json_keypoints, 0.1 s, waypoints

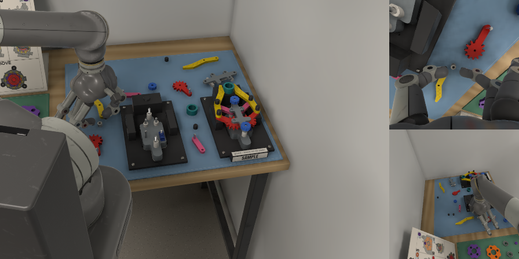R 456 71 827, -2 1 -100, -75 66 2, 23, tips 0 -25 158, 30 124 157, 0 22 160, -30 125 157. Base. Camera -352 -259 1658, 70 6 -71, 14 -99 5
{"arm": {"points": [457.5, 69.7, 947.5, 471.7, 57.0, 827.1, 439.4, 85.4, 827.9], "thumb": [0.0, -24.5, 157.8], "index": [30.3, 124.5, 157.2], "middle": [0.0, 21.8, 160.4], "ring": [-30.3, 124.5, 157.1]}, "base": [0.0, 0.0, 0.000]}

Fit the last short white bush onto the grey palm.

{"arm": {"points": [456.8, 70.9, 929.4, 471.7, 57.5, 809.2, 439.6, 85.3, 809.6], "thumb": [0.0, -24.6, 158.5], "index": [30.3, 123.4, 157.4], "middle": [0.0, 21.2, 160.2], "ring": [-30.3, 123.8, 157.5]}, "base": [0.1, 0.0, 0.000]}
